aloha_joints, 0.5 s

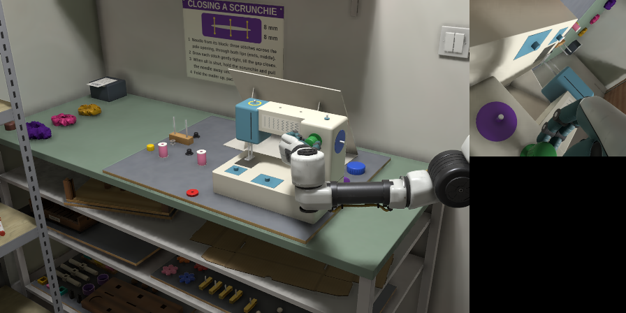R joints 28 3 59 -79 -82 -9, 480 -436 1012, -50 -86 -1, 84 -49 -25, 23, tips 15 28 124, 24 65 125, 6 67 125, -10 43 56, -22 42 51. Torso joints 431. Base. Camera 546 835 1570, 9 -90 -42, -100 -9 -2
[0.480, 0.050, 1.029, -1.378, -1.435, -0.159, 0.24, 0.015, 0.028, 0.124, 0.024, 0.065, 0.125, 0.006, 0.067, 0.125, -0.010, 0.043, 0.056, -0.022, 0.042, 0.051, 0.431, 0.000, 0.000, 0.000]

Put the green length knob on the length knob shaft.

[0.510, 0.019, 0.983, -1.406, -1.448, -0.140, 0.08, 0.019, 0.056, 0.114, 0.021, 0.049, 0.119, 0.006, 0.055, 0.121, -0.010, 0.043, 0.056, -0.021, 0.041, 0.051, 0.431, 0.000, 0.000, 0.000]
